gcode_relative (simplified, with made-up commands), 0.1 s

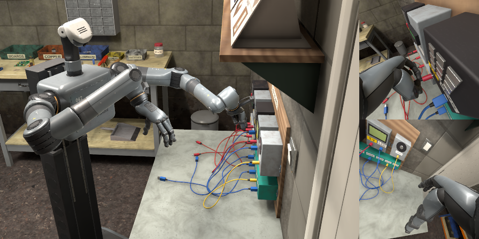R 500 -50 342, 0 0 -100, 100 0 0, 96, tips 17 -13 122, 29 106 123, 6 107 125, -18 107 121. L 635 425 189, 36 3 -93, 45 -88 15, 0, tips 16 -43 107, 25 -54 109, 6 -44 65, -13 -41 58. Base. Camera 1226 -998 1002, -50 74 -45, 84 54 -3

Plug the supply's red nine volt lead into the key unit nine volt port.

T1 G91 G1 X-4.2 Y-0.8 Z2.1 A0.0 B-0.2 C0.0 S96.0
T2 G91 G1 X2.2 Y0.9 Z0.4
T2 M100 (ring) -0.1 -1.0 -0.9
M100 (base) -0.2 0.0 0.1
